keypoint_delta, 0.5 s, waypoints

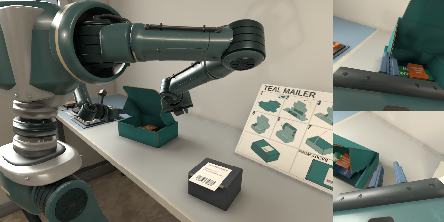R 58 264 855, 24 61 76, 95 -29 -7, 28. L -204 307 1014, 60 23 77, 78 3 -62, 2. Base. Camera 422, -1 29 96, 100 2 0

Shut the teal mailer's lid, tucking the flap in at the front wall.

R528413554462559421455559463 L500500500497501503504501497 B500500500
